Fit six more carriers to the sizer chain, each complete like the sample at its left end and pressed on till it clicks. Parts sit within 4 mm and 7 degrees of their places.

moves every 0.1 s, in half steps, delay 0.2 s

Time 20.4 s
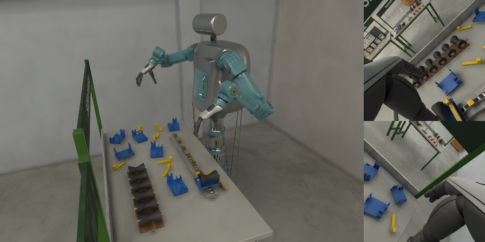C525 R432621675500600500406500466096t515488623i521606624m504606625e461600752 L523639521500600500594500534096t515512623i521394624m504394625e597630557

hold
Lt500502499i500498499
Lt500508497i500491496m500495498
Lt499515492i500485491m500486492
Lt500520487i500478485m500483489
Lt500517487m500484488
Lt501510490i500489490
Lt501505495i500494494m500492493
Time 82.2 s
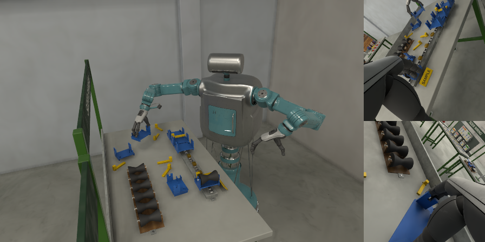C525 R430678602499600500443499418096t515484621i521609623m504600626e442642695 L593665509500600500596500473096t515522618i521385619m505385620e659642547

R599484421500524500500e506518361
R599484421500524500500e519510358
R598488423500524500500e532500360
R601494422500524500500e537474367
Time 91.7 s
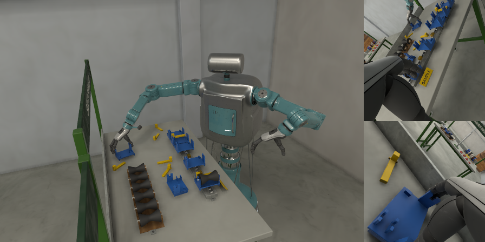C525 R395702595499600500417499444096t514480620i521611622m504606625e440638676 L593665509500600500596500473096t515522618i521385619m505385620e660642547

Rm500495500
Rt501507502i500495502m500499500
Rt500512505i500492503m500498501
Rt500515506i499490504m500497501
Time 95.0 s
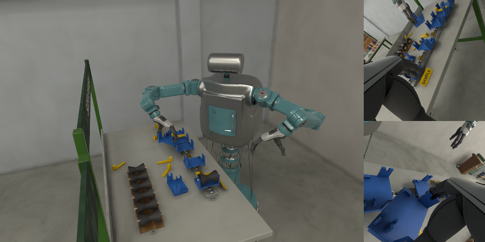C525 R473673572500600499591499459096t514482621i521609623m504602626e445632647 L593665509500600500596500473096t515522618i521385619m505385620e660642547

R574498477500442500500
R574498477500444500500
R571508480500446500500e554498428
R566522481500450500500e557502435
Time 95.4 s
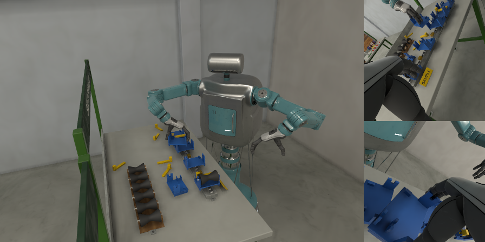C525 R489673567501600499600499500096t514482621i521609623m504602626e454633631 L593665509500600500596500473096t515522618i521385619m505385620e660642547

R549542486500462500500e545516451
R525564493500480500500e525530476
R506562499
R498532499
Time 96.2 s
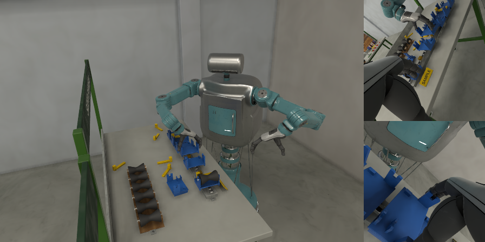C525 R501686564501600500595499532096t514482621i521609623m504602626e463638621 L593665509500600500596500473096t515522618i521385619m505385620e660642547

hold
R500510500502500501500
R500518500503500502500
R502520501
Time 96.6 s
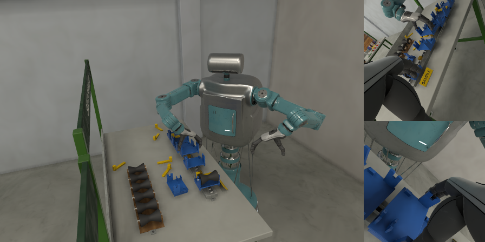C525 R501686564501600500595499532096t515482621i521609623m504602626e463638621 L593665509500600500596500473096t515522618i521385619m505385620e660642547

R502514501
R500514500
R500514500
R500516500
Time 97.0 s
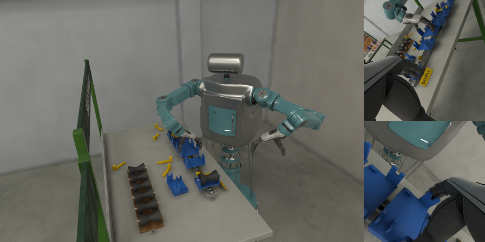C525 R501689564500600501595500532096t515482621i521609623m504602626e464640620 L593665509500600500596500473096t515522618i521385619m505385620e660642547

R500518500
R500514500t499513504i500489504
hold
hold
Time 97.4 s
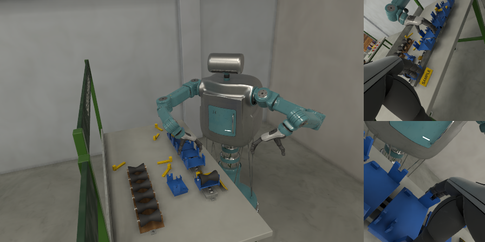C525 R501693564500600501595500532096t515482621i521609623m504602625e464642620 L593665509500600500596500473096t515522618i521385619m505385620e660642547

R498514503t498518505i500482505m500492501
R498522506t498521505i500480505m500491501
R497526508i500482505
R494532508t502526506i499486504m500494500
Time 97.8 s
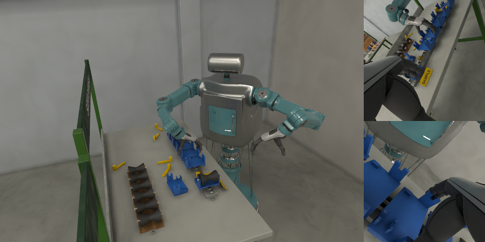C525 R501693564500600501595499532096t514481620i521609623m504601626e464642621 L593665509500600500596500473096t515522618i521385619m505385620e660642547

hold
R495530506503498500500
R498520503
R499510502
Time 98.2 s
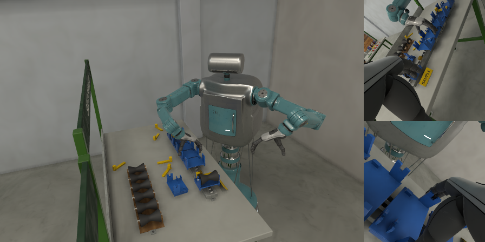C525 R501694564500600500595500532096t511484621i520610622m504602625e464643621 L593665509500600500596500473096t515522618i521385619m505385620e660642547

R500502500
R501494498
R501492498
hold
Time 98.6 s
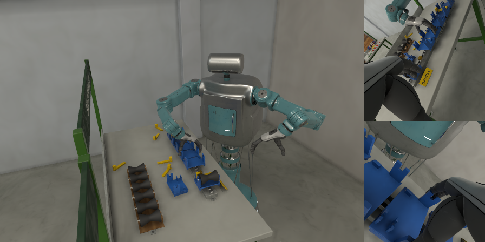C525 R501693564500600501595500532096t513485622i521610622m504603625e465643620 L593665509500600500596500473096t515522618i521385619m505385620e659642547

R502494501
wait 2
Rt500511503i500492503m500496501
Rt500501500i500500501m500501500
Rt500499500i500501500
Rt500499500i500501499m500501500
Rt500499500i500501499m500502500
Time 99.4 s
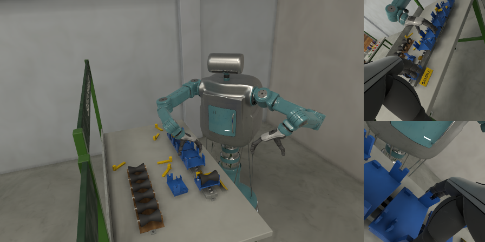C525 R501693564500600501595500533096t514485622i522612622m504604625e465642620 L593665509500600500596500473096t515522618i521385619m505385620e660642547

R500502500t501500500i500503498m500503499
Rt501496497i500510493m500508496
Rt501493495i499509491m500510495
Rt501494495i500510489m500508496
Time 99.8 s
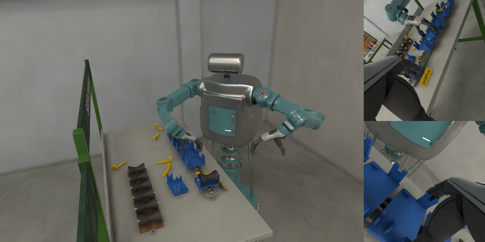C525 R501692564501600501595499533096t514481620i522613621m504606625e465642620 L593665509500600500596500473096t515522618i521385619m505385620e660642547

Rt501499498i500503495
Rt501503501i500499501
Rt499503502i500495505
Rt500502501i500494505
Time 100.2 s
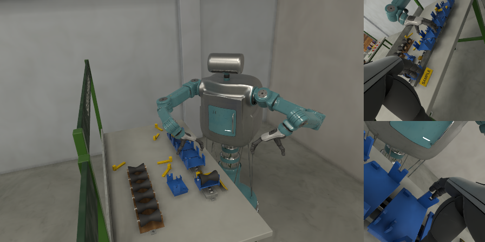C525 R501693564501600501595499532096t515475616i521622612m504615620e465642620 L593665509500600500596500473096t515522618i521385619m505385620e660642547

Ri500494504
hold
hold
hold
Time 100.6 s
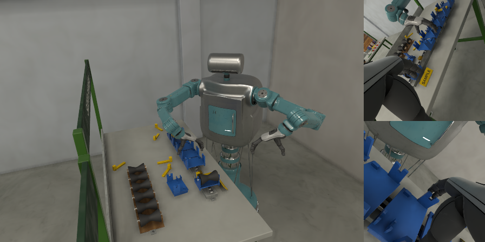C525 R501693564501600501595499532096t515478617i521617618m504616620e465642620 L593665509500600500596500473096t515522618i521385619m505385620e660642547

hold
R500472500e497478500
R500444500
R500432500
R500438500
